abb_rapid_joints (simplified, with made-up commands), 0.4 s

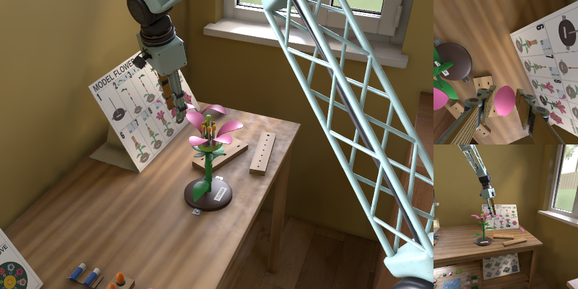R joints 32 42 82 -17 53 -76, 763 -542 205, -6 -23 -97, 81 -58 9, 44. Torso joints 31. Base. Camera 181 591 943, 31 -77 -57, -93 -38 1
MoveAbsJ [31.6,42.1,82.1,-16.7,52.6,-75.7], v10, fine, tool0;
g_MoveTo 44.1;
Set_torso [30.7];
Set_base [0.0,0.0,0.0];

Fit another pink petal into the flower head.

MoveAbsJ [32.5,34.4,87.9,5.6,51.2,-76.5], v300, fine, tool0;
g_MoveTo 34.6;
Set_base [0.0,-0.1,0.0];
